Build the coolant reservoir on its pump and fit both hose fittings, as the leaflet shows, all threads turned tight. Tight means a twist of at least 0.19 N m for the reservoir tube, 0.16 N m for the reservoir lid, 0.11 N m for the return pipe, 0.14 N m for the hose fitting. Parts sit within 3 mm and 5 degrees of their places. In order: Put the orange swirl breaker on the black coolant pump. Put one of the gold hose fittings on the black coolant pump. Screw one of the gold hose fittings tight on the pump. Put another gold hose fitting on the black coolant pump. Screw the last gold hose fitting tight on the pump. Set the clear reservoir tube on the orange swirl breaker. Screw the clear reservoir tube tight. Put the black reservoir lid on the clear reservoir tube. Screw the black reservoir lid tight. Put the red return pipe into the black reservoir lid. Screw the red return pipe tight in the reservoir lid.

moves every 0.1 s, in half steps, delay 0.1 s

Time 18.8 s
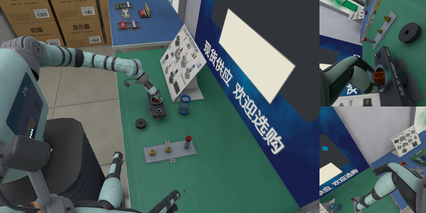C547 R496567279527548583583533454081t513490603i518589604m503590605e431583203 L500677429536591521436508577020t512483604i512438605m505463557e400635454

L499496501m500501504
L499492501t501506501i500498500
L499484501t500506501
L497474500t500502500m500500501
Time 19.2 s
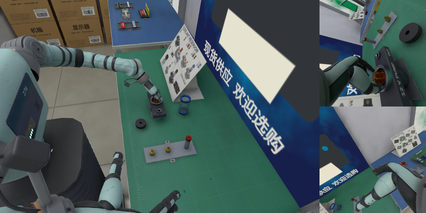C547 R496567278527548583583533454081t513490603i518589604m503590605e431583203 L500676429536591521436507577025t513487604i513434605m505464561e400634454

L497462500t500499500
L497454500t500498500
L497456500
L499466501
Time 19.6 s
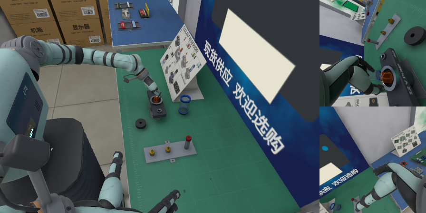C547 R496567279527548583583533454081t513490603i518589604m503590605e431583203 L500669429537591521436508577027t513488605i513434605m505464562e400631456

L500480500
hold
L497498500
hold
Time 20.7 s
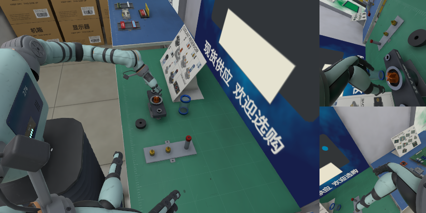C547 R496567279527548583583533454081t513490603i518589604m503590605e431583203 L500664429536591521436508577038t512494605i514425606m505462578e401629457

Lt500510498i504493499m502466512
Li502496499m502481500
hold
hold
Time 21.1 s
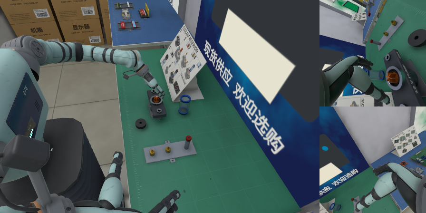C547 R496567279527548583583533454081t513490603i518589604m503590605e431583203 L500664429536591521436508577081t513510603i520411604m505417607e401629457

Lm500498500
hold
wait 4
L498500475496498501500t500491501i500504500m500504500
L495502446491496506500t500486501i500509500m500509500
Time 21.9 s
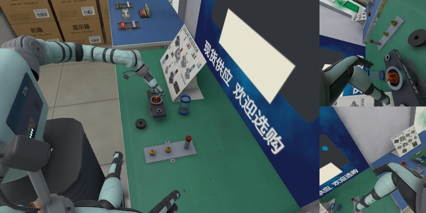C547 R496567279527548583583533454081t513490603i518589604m503590605e431583203 L500664429536591521436508577081t513510603i520413605m506410605e401629457

L495504429489494506500t500484501i500511500m500512500
L495506418486492503500t500487500m500512500e515538472
L494506411483492500500t500487500i500508499m500512500e512546463
L493508407482492498500t500493500i500511500m500512500e509550458
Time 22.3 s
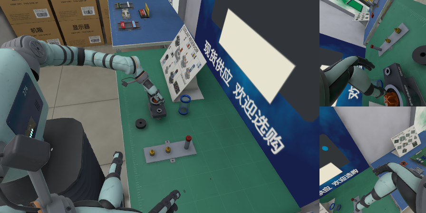C547 R496567279527548583583533454081t513490603i518589604m503590605e431583203 L499666417533593516433511574062t513496604i520424606m506420605e404634453

L490508404482492496500i500501500m500501500e504554449
L490510404482492493500t500493500i500501500m500501500e499558442
L491512405482492493500t500499500i500502500m500503500e495558435
L491514405482492496500t500499500e498554429
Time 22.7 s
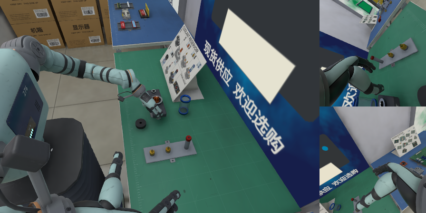C547 R496567279527548583583533454081t513490603i518589604m503590605e431583203 L498669393535594504428523566045t513487604i520430605m506429605e405646442

L494512411489492508500i500505500m500505500e519540431
L497512419495492524500t500497500i500501500m500501500e542526434
L500514428500492531500t500492499i500502500m500503499
L499514434501492533500t500499500m500502500
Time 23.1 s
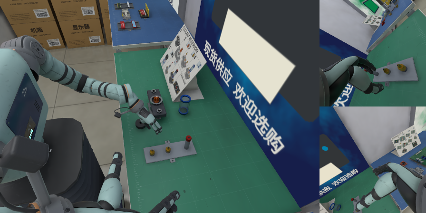C547 R496567278527548583583533454081t513490603i518589604m503590605e431582203 L497672373528596498423523559039t513485604i520434605m506434606e409655427

L499516445502494531500t500502500m500501500
L499520456502494528500
L498522475501494518500t500503500
L496520493500496508500
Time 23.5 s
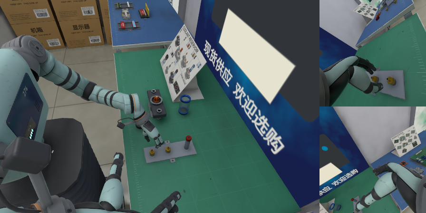C547 R496567278527548583583533454081t513490603i518589604m503590605e431582203 L497677360504600500416503554036t513484604i520435605m506436605e420655416

L497514500
L499508501
hold
L499498501500500500500
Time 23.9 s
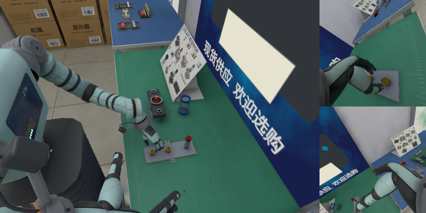C547 R496567278527548583583533454081t513490603i518589604m503590605e431582203 L496681359500600500415500553037t513485604i520435605m506436605e420656414

hold
hold
L497516503
L497534503
L499538501
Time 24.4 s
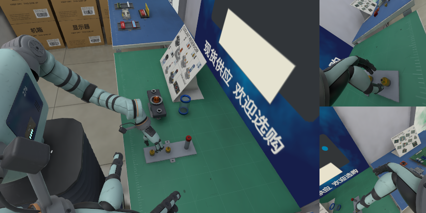C547 R496567278527548583583533454081t513490603i518589604m503590605e431582203 L497683359500600500415500553037t513486604i520435605m506436605e420656414

L499534501
L499526501
L499516501
L497508500
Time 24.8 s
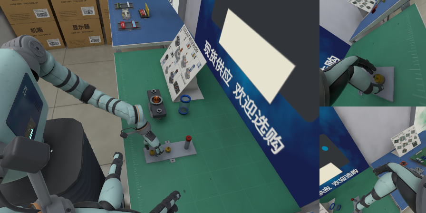C547 R496567278527548583583533454081t513490603i518589604m503590605e431582203 L497691359500600500415500553037t513486604i520435605m506436605e418657413

L497504503
L497502503
hold
hold
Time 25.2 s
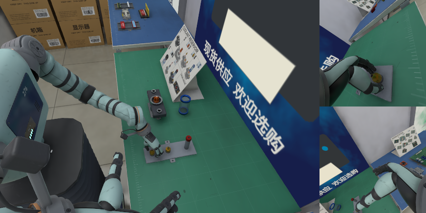C547 R496567278527548583583533454081t513490603i518589604m503590605e431582203 L497693359500600500415500553037t513486604i520435605m506436605e417657413

hold
Lt500495500i500506500m500506500
L499496501t500489500i500512500m500511500
Lt500496500i500505500m500504500
Lt500494499i500502499m500502499
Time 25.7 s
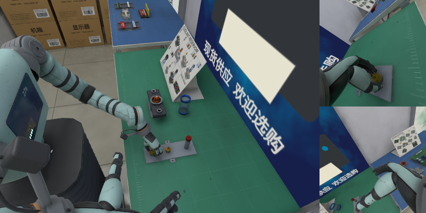C547 R496567278527548583583533454081t513490603i518589604m503590605e431582203 L497693359500600500415500553024t513480604i520443606m506443606e417657413

Lt500500501i500503500m500503500
Lt500497500i500505500m500505500
Lt500497500
Lt500498499i500501499m500501499
Lt501493498i500503499m500502499
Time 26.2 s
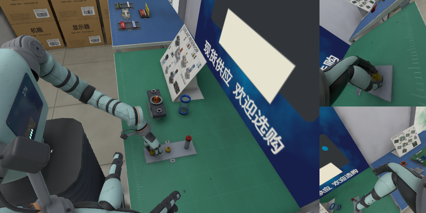C547 R496567278527548583583533454081t513490603i518589604m503590605e431582203 L497693359500600500415500553019t513478605i520446606m506446605e418657413

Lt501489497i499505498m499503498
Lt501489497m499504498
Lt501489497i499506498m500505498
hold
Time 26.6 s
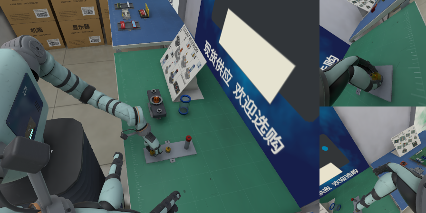C547 R496567278527548583583533454081t513490603i518589604m503590605e431582203 L497693359500600500415500553016t513475604i520446605m505447604e417657413

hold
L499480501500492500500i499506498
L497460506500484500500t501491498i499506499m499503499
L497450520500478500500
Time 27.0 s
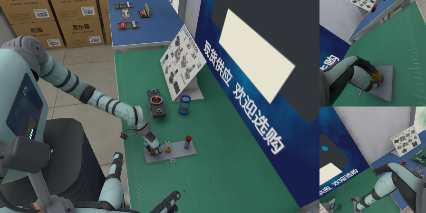C547 R496567278527548583583533454081t513490603i518589604m503590605e431582203 L497691359500600500414500551016t513475604i520446605m506447604e417657413

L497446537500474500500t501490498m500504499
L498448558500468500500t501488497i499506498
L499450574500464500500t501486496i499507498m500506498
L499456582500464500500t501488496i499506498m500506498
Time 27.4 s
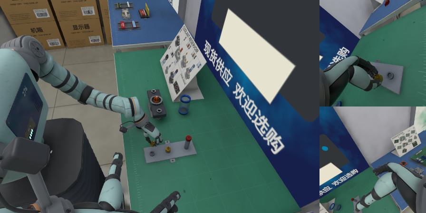C547 R496567278527548583583533454081t513490603i518589604m503590605e431582203 L496682365500600500407500536015t513475604i520448605m505447605e416658413

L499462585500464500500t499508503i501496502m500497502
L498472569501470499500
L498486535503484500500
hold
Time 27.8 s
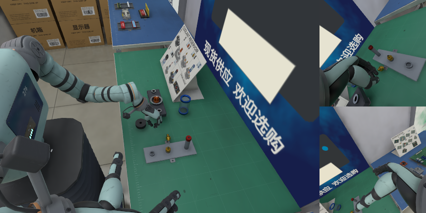C547 R496567278527548583583533454081t513490603i518589604m503590605e431583203 L496673383500600499400500508006t513469603i520450605m505450605e413658416

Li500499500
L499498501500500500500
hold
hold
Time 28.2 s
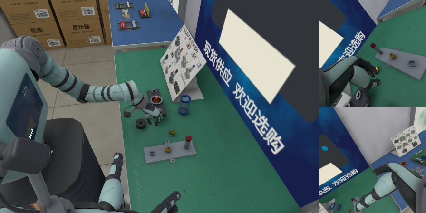C547 R496567278527548583583533454081t513490603i518589604m503590605e431583203 L497672384500600500400500506013t513473605i520448606m505448605e413658416

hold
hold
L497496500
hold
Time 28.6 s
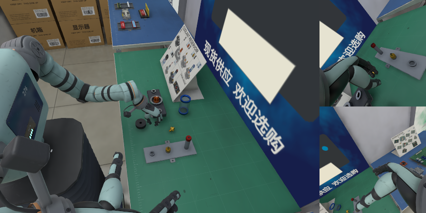C547 R496567278527548583583533454081t513490603i518589604m503590605e431583203 L496673385500600500400500506013t513474605i520448606m505448605e413658416

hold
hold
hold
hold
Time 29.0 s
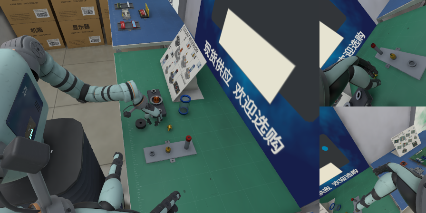C547 R496567278527548583583533454081t513490603i518589604m503590605e431583203 L496672384500600500400500506013t513474605i520448606m505448605e413658416

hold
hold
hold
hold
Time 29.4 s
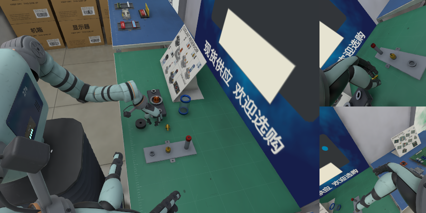C547 R496567278527548583583533454081t513490603i518589604m503590605e431583203 L496672384500600500400500506013t513474605i520448606m505448605e413658416

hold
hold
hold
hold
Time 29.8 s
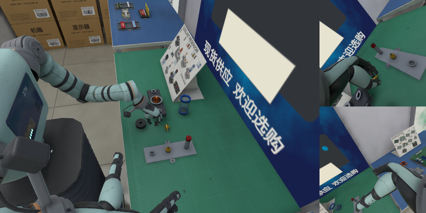C547 R496567278527548583583533454081t513490603i518589604m503590605e431583203 L496672384500600500400500506013t513474605i520448606m505448605e413658416

L508504506510502490500t500504500i500496500m500496500
L520512509521504482500t500510500i500490500m500490500
L525516509526506481500t500514500i500486500m500486500
L528516509526508483500
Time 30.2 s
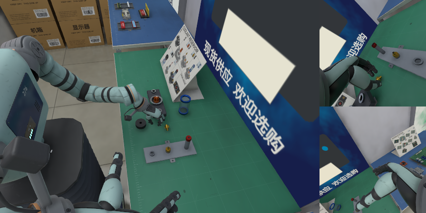C547 R496567278527548583583533454081t513490603i518589604m503590605e431583203 L500674386508599511401507508025t513479605i520442606m505442605e413658417

L528514509528506492500
L527514510531504500500
L525512509533502502500
L523512506533502502500
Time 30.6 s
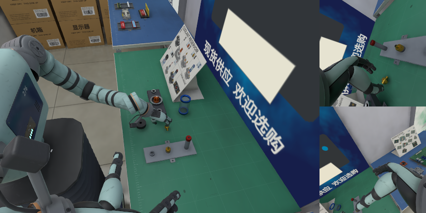C547 R496567278527548583583533454081t513490603i518589604m503590605e431583203 L507678388513594532401509514042t513488605i520433606m505433605e417656418

L521512505533502502500
L520510506533502502500
L517510506533502502500
L514508503530500502500
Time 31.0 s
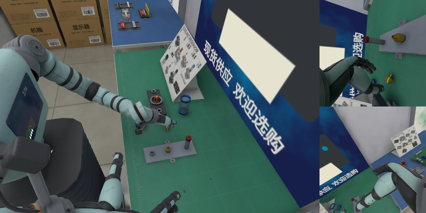C547 R496567278527548583583533454081t513490603i518589604m503590605e431583203 L512681390512583555401503517042t513488605i520433606m505433605e424654415

L510504504517500500500
L504500504
L500500503
hold
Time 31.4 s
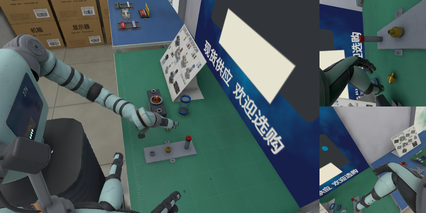C547 R496567278527548583583533454081t513490603i518589604m503590605e431582203 L514682391511576563401500517042t513488605i520433606m505433605e427652412

hold
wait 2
Lt500503500i499497500m500504498
Lt500509501i497489501m499518490
Lt500517500i496484500m499528473
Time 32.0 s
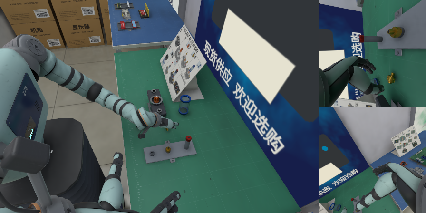C547 R496567278527548583583533454081t513490603i518589604m503590605e431583203 L514682391511577563402500517043t513489605i520432606m505436604e427652412

Lt500519499i495484499m500524465
Lt500514498i495488498m501513471
Lm501503482
Li498497499
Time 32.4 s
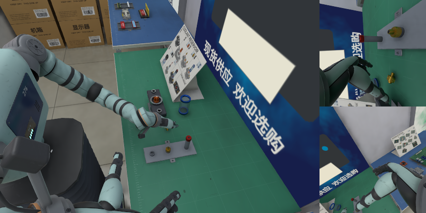C547 R496567278527548583583533454081t513490603i518589604m503590605e431583203 L514682391511577563402500517058t512509604i514413605m505463568e427652412

Lm500500496
hold
hold
L499500501500496500500t500494501i500503501
L499504504503490500500t500488501i500508501
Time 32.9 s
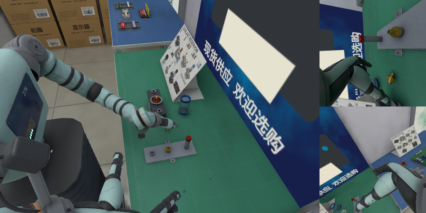C547 R496567278527548583583533454081t513490603i518589604m503590605e431583203 L514682391511577563402500517061t512510603i513411604m505463563e427652412

L500508506503484500500t500485501i500511501
L501510507503480500500t500488500i500512500e512498478
L500512508503478500500t500489500i500512500
L500514508503476500500t500494500i500512500
